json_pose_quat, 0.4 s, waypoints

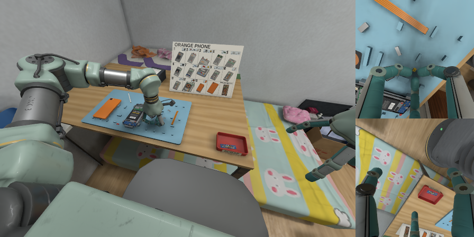R 334 -308 198, 0 0 -100, 0 100 0, 142, tips 0 -82 147, 71 41 147, -71 41 147. L 448 230 24, -4 0 -100, -52 -86 2, 14, tips 0 15 133, 13 -7 133, -13 -7 133. Base. Camera 101 20 500, 64 17 -75, 26 -97 0
{"right": {"position": [0.334, -0.308, 0.198], "rotation": [0.001, -0.001, -1.000, 0.000], "gripper": 0.142, "thumb": [0.000, -0.082, 0.147], "index": [0.071, 0.041, 0.147], "middle": [-0.071, 0.041, 0.147]}, "left": {"position": [0.448, 0.230, 0.024], "rotation": [0.003, 0.963, -0.268, -0.018], "gripper": 0.014, "thumb": [0.000, 0.015, 0.133], "index": [0.013, -0.007, 0.133], "middle": [-0.013, -0.007, 0.133]}, "base": [0.000, 0.000, 0.000]}

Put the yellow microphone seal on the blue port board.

{"left": {"position": [0.448, 0.229, 0.010], "rotation": [0.003, 0.965, -0.263, -0.018], "gripper": 0.015}}
